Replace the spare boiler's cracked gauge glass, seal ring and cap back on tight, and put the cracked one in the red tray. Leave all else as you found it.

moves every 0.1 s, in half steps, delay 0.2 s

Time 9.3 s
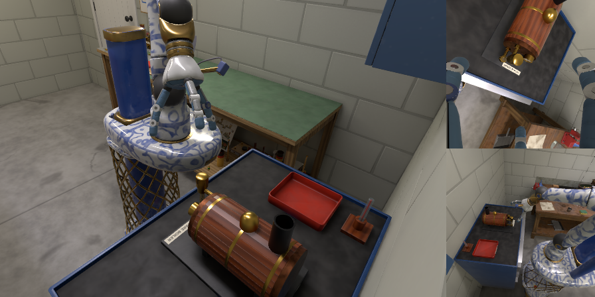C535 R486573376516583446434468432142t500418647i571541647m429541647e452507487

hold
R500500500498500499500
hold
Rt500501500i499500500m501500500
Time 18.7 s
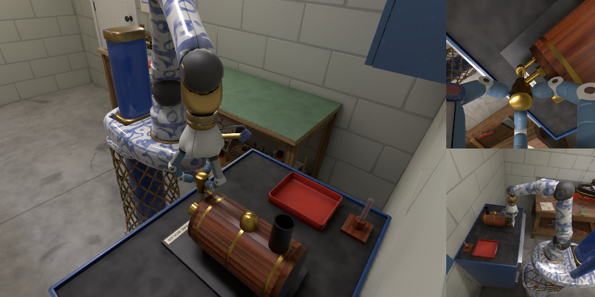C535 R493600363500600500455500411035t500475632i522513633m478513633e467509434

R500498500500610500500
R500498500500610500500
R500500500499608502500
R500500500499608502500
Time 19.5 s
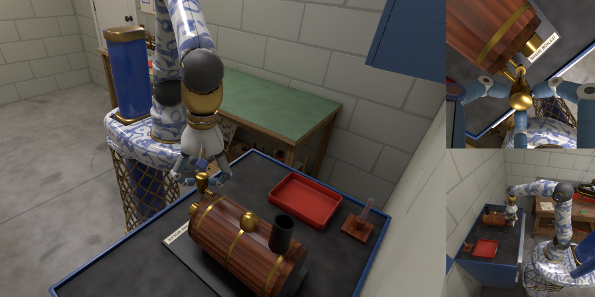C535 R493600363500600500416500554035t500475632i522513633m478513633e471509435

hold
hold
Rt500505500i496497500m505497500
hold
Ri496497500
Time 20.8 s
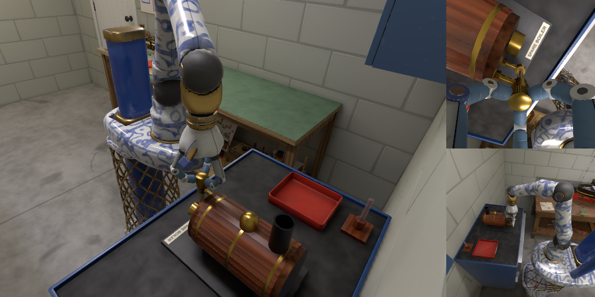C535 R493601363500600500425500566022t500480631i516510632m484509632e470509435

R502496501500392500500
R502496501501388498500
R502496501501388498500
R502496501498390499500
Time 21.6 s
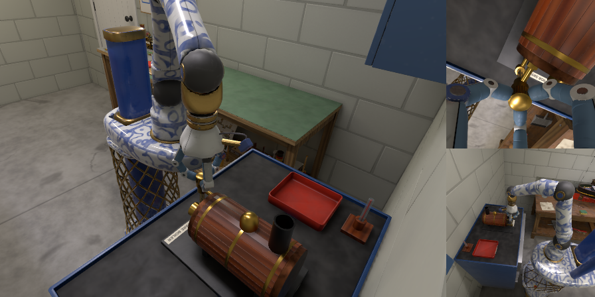C535 R493601362500600500449500414022t500480631i516510632m484509632e467509434

R501496502500390500500
R499496502500390500500m512495492e485500496
R499498502500390500500
R499496504500390500500
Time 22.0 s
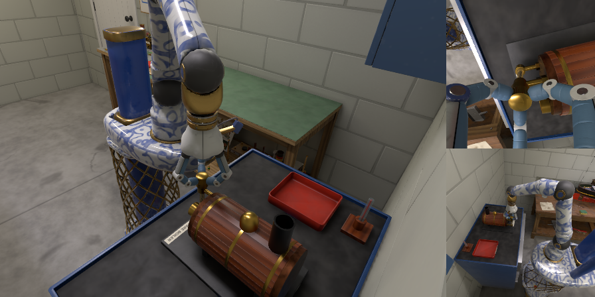C535 R494600362500600500521500402022t500480631i516510632m484509632e466509434

R499496502500390500500
R499496502500390500500
R499496502500390500500
R498496501502390501500
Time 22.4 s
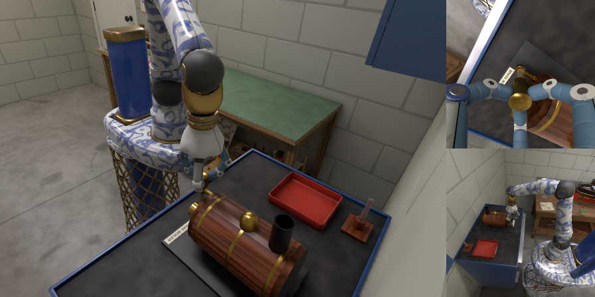C535 R494600362500600499587500450022t500480631i516510632m484509632e463509433

R498496501500390500500
R498496501500390500500
R498496501500388500500
R498496501500390500500m513496492
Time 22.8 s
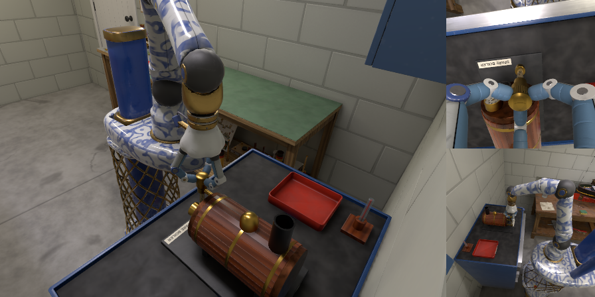C535 R494600363500600500591500542022t500481631i516510632m484509632e461510432

R498496501500390500500
R498496499500390500500e481502493
R498496499499398498500
R498496499499438498500
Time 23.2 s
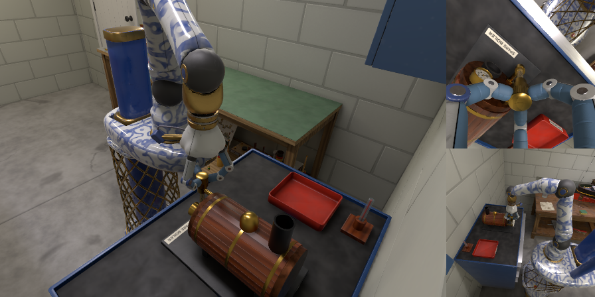C535 R494600363500600500529500596022t500481631i516509632m484509632e458510430

R498498499500480500500
hold
hold
Rt500503498i494496496m507498496
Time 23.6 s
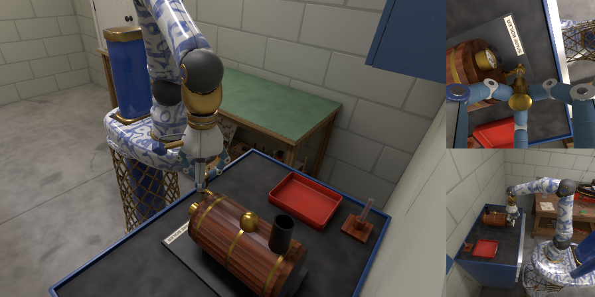C535 R494600363500600500501500600022t500481631i516509632m484509632e457510430

R498496499500502500500t500499500i499500500m501500500
R498498499500510500500i501500500m499500500
R500498500500526500500t500498500i502501500m499501500
R500498500500560500500m499501499
R500498500500592500500t500497499i502502499m498501499
R500500500499606502500t500496500i504502500m495502499
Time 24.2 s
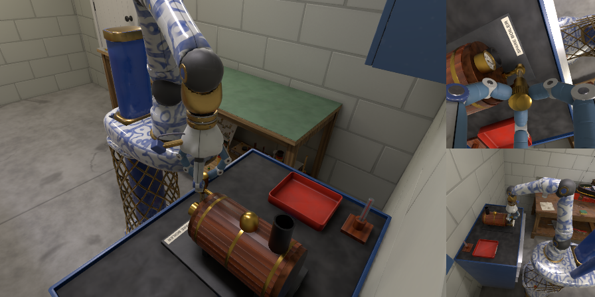C535 R493600363500600500517500599026t500478632i518510632m483511633e458510430

R500500500499610502500t500497501
R500500500500610500500m497501500
R500500500500610500500m499500501
R500500500500610500500i501501500
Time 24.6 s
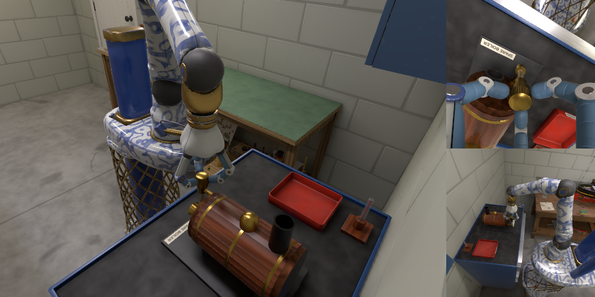C535 R494600363500600500583500556034t500475632i521512632m478513632e461510432

R500500500500608500500
R500500500502608501500
R500498500502610501500
R500500500500610500500
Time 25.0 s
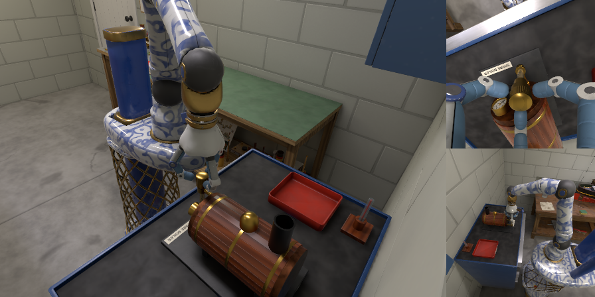C535 R493600363500600500597500476036t500474632i523513632m478513633e463509433

R500500500500608500500
R500500500500610500500
R500500500500610500500
R500498500500608500500
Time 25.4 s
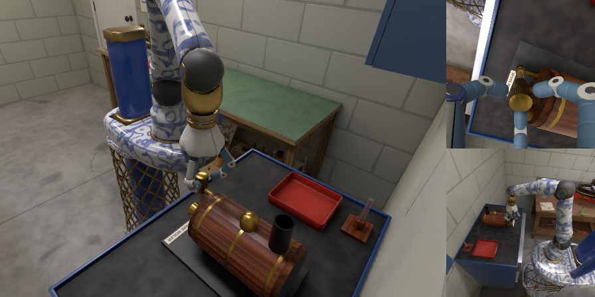C535 R494600363500600500546500411036t500474632i523513632m478513633e465509434

R500498500500610500500e502500501
R500500500500610500500
R500500500500610500500
R500498500500610500500
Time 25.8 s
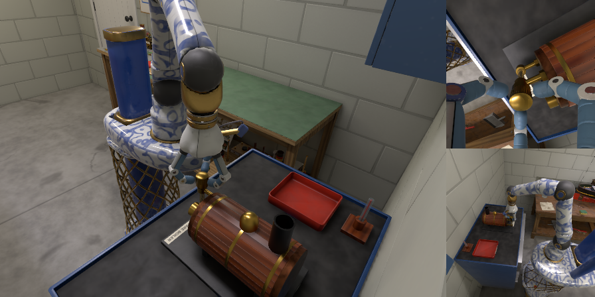C535 R494600363500600500475500403036t500474632i523513632m478513633e466509434

R500498500502608501500
R500500500502610501500
R500500500499610502500
R500500500499610502500
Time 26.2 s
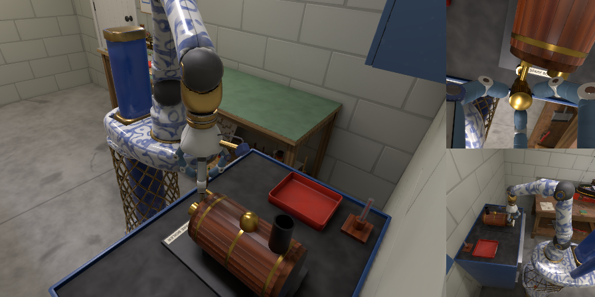C535 R493600363500600500411500454036t500474632i523513632m478513633e468509434

R500500500500608500500
R500500500500610500500
R500500500500602500500
R500498500500562500500
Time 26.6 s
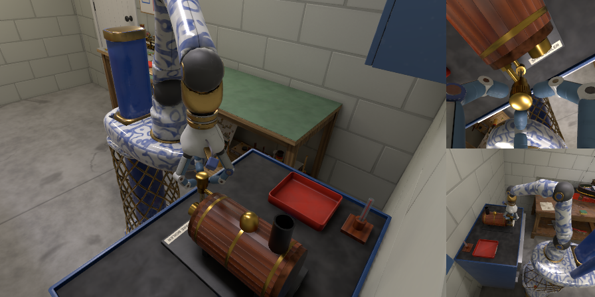C535 R494600363500600500411500545036t500474632i523513632m478513633e471509435

R498500499499520502500
R500500500
R500500500500500500500
Rt500503500i498499500m503499500
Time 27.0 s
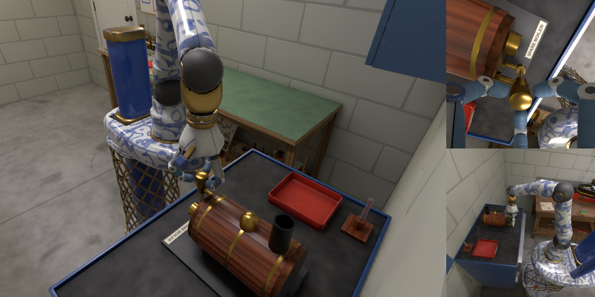C535 R493600362500600500434500575036t500474632i523513632m478513633e471509436

Rt500505500i496498500m504497500
Rm504497500
Rt500503500i496498500m504497500
Rt500503500i496498500m505498500
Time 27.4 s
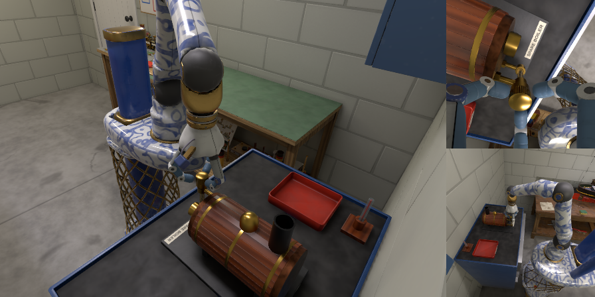C535 R493600362500600500434500576031t500477632i521512632m480512633e471509436

R500498500500498500500t500500501i496498500m500500499
R500500500500496500500t500498500i496497500m500500499
R500500500500492500500t500502498i496498498m506497497
R500500500500480500500t500506496i493496494m510494494
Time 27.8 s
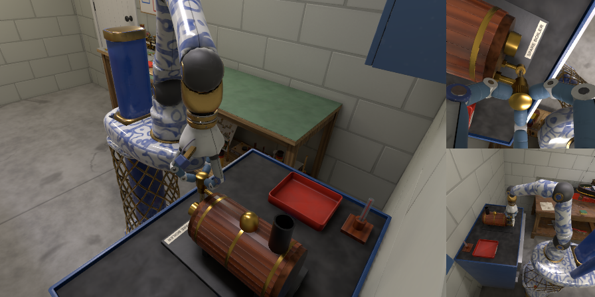C535 R493600363500600500434500575025t500479633i517510633m482510633e471509436

R502500501500446500500t500504497i495497496m507496496
R502498501500410500500t500504498i495496496m507496496
R500498500500394500500t500505498i493495496m508496496e485500496
R500498500500390500500t500506497i492494495m509495495
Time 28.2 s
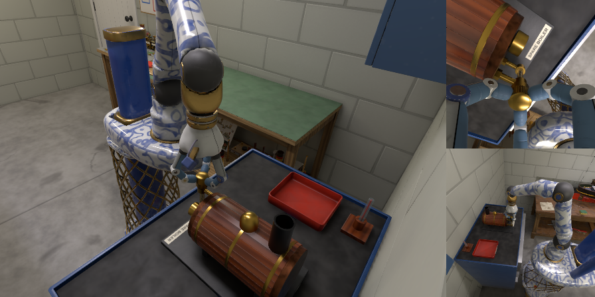C535 R493600363500600500414500551022t500480632i516510632m484509632e470509435

R500498500501390498500t500507496i491494493m510494493
R502498501501390498500i489494492m512494492
R502498501500390500500t500508495i489493492
R502498501500390500500
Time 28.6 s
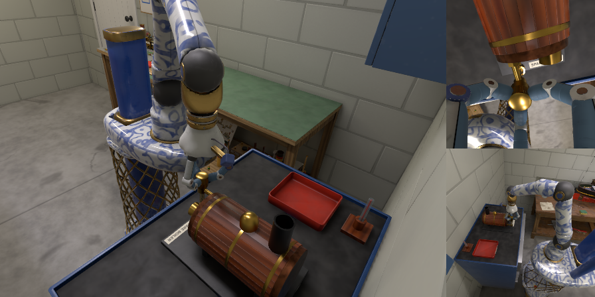C535 R493600362500600500402500481022t500480632i516509632m484509632e468509435

R501498502501390498500
R501498502501388498500
R501498502500388500500
R501498502500390500500
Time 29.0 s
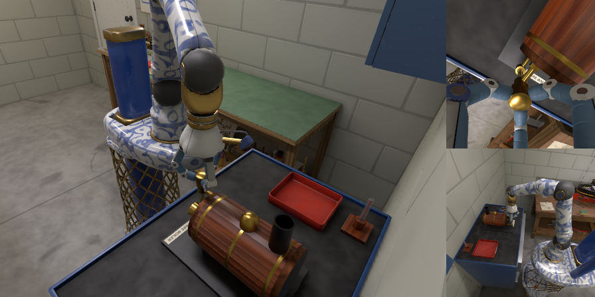C535 R493600362500600500449500414022t500481632i516510632m484509632e467509434

R499498502501390498500
R499498502501390498500
R499498502500390500500
R499498502500390500500
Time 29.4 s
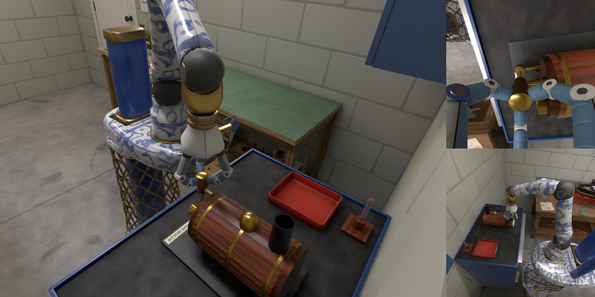C535 R494600362500600500541500409022t500481632i516510632m484509632e465509433

R499498502500390500500
R499498502500392500500e485500494
R498498501500390500500
R498498501500388500500
